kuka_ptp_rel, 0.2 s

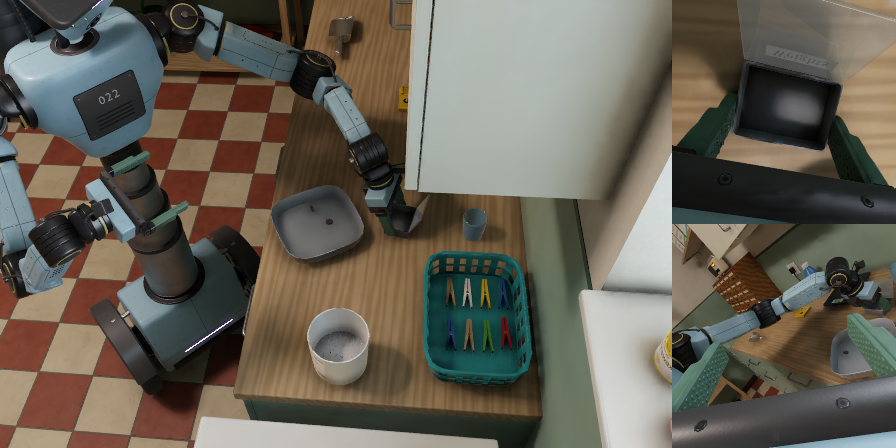R joints 42 15 -11 107 -77 81 -10, 422 -43 347, -7 100 -7, 91 3 -40, 110. L joints 54 44 -52 73 -131 81 51, 579 409 23, 28 16 -95, 52 -85 1, 79. Torso joints 308. Camera 1263 -272 1207, -50 37 -78, 63 77 -4

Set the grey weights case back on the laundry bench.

L: PTP_REL {A1 0.02, A2 -0.06, A3 -0.03, A4 -0.12, A5 -0.03, A6 -0.05, A7 -0.06}
L: GRIP(100.3)
